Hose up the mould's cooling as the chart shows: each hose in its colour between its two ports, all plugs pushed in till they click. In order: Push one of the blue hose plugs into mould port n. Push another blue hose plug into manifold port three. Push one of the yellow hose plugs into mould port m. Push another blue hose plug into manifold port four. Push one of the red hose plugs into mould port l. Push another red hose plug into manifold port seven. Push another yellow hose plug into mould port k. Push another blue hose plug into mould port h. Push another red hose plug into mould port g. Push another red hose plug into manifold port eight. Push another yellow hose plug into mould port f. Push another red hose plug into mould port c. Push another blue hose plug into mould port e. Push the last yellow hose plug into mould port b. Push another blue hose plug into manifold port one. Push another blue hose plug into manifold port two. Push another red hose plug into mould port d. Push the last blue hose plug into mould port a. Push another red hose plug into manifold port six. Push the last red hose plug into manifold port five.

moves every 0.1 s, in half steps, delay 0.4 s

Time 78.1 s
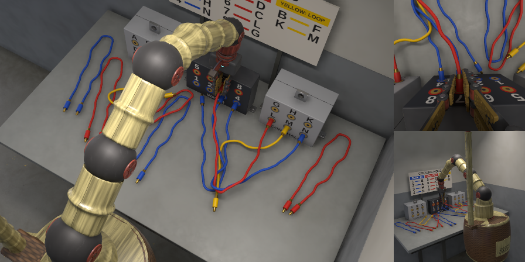C560 R531828482498600497413500549015e485704409

hold
R500494497500500500511
hold
hold
hold
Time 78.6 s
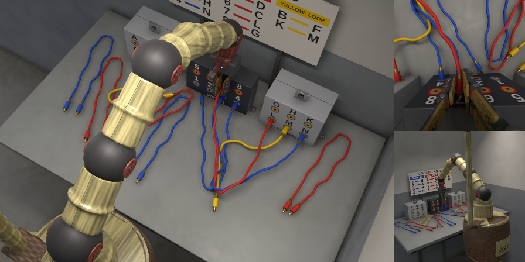C560 R531829482499600499413500549015e484702408

hold
hold
hold
hold
hold
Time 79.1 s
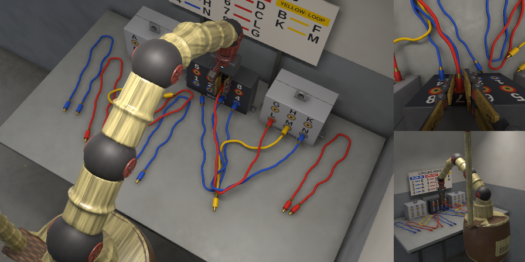C560 R531828482499600499413500549020e484702408

hold
R501498494
R502496493
hold
R500496497
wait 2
R498476497
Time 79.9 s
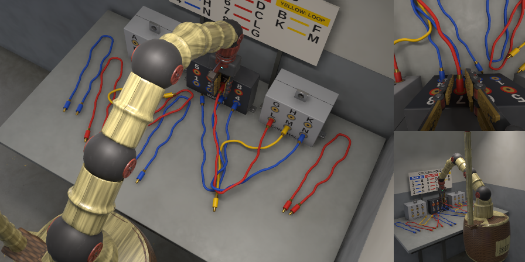C560 R531828482499600499413500549026e484702407

R494452492502500499500
R483428472
R470426445
R457444419
R449470403498502501500
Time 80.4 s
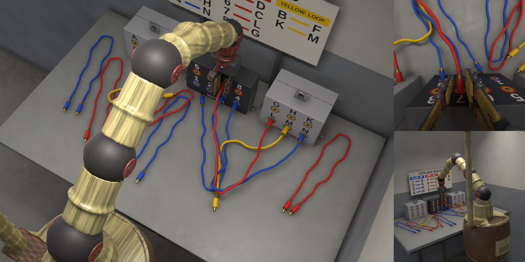C560 R531826482499600499413500549026e484701407

R449492393498512501500
R456500392498528501500
R471506391498554501500
R486510391498576501500
R499512402498590501500
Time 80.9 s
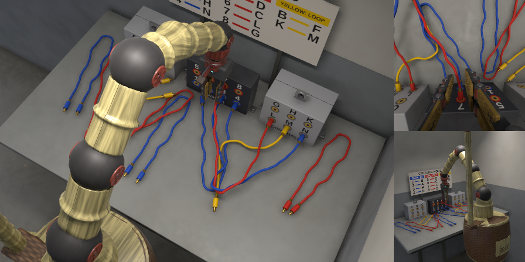C560 R523814468500600500413500549026e476685394

R508512413498594501500
R512512422498594501500
R516510426498594501500
R516510429499594498500
R514510431499596498500e514494482
